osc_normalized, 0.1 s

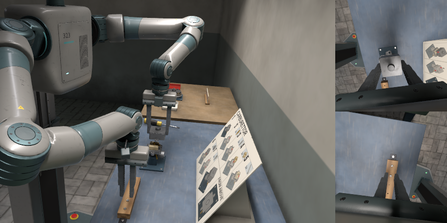R 433 -212 65, 0 0 -100, -98 -21 0, 20. L 431 94 152, 0 0 -100, 98 21 0, 64. Base. Camera 743 -910 660, -25 90 -37, 96 29 6

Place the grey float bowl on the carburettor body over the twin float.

[-0.002, -0.002, -0.001, 0.000, 0.000, 0.000, 0.69, -0.004, -0.008, -0.027, 0.000, 0.000, 0.000, 0.12, 0.000, 0.000, 0.000]
